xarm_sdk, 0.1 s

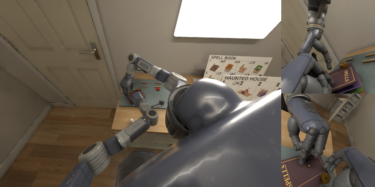R 482 -287 75, 0 0 -100, -35 94 0, 36, tips 15 21 124, 24 72 125, 6 72 125, -10 40 66, -22 39 59. L 417 -303 63, 59 -22 -78, -79 5 -61, 0, tips 21 -44 80, 18 -46 124, 6 -43 74, -10 -40 66, -22 -39 60. Base. Head -41 52. Camera 90 -52 626, 46 -41 -79, -66 -75 0
right.set_servo_cartesian([482.5, -286.7, 75.0, 179.8, -0.2, -159.6])
right.set_gripper_position(320)
right.move_thumb(15.1, 21.1, 124.2)
right.move_index(23.7, 71.9, 124.9)
right.move_middle(6.2, 72.4, 125.1)
right.move_ring(-9.6, 40.5, 66.0)
right.move_little(-21.5, 38.9, 59.4)
left.set_servo_cartesian([416.6, -302.6, 62.6, -142.0, -8.2, -100.0])
left.set_gripper_position(0)
left.move_thumb(20.7, -43.8, 80.3)
left.move_index(17.7, -46.3, 124.1)
left.move_middle(6.2, -43.4, 74.5)
left.move_ring(-10.1, -40.1, 66.2)
left.move_little(-22.4, -39.1, 59.9)
base.move(0.0, 0.0, 0.0)
head.move(-41.3, 51.7)

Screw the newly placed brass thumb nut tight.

right.set_servo_cartesian([482.9, -288.3, 73.2, 180.1, 0.0, -156.1])
right.set_gripper_position(316)
right.move_thumb(15.1, 21.3, 124.0)
right.move_middle(6.2, 72.5, 125.0)
right.move_ring(-9.7, 40.8, 65.4)
right.move_little(-20.7, 38.8, 58.8)
left.set_servo_cartesian([416.7, -302.6, 58.9, -142.0, -8.0, -100.0])
left.set_gripper_position(2)
left.move_thumb(20.7, -44.0, 80.2)
left.move_index(17.4, -47.7, 125.0)
left.move_middle(6.5, -43.1, 74.4)
left.move_ring(-10.2, -40.1, 66.2)
left.move_little(-22.2, -39.0, 60.5)
base.move(0.1, 0.0, 0.0)
head.move(-41.2, 51.7)
